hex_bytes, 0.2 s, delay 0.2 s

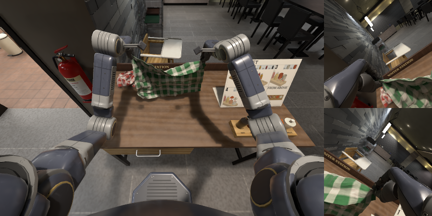R 214 344 556, 0 92 38, 0 -38 92, 0, tips 14 38 124, 24 46 124, 6 49 125, -10 43 56, -22 42 51. L -155 327 557, 0 92 39, 0 39 -92, 0, tips 13 -39 125, 24 -47 125, 6 -50 126, -10 -43 56, -22 -42 51. Base. Head 0 54. Camera 1451, 0 81 58, 100 0 0

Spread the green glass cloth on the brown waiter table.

83B84D87C800800800FFF80080080080080080080080080080080080080080080077D7AE85B800800800FFF800800800800800800800800800800800800800800800800800800800800
